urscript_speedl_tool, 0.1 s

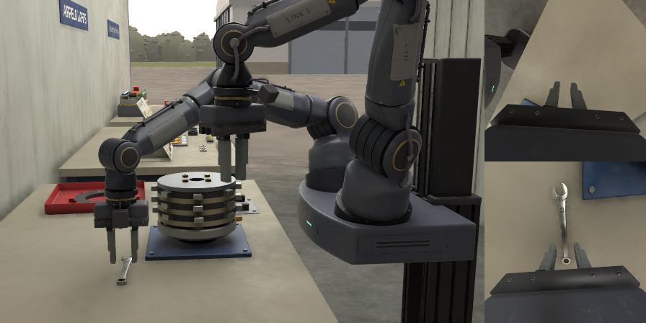R -256 426 1193, 0 100 0, 99 -1 11, 34. L -15 202 989, 0 100 0, -80 0 -60, 21. Base. Camera 1289, 0 18 98, 100 0 0

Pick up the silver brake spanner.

speedl(in_tool([0.000, -0.003, 0.075, 0.00, 0.00, 0.00]), a=5) # right
rq_move(176) # right
speedl(in_tool([0.000, 0.000, 0.000, 0.00, 0.00, 0.00]), a=5) # left
rq_move(206) # left
set_base([0.000, 0.000, 0.00])
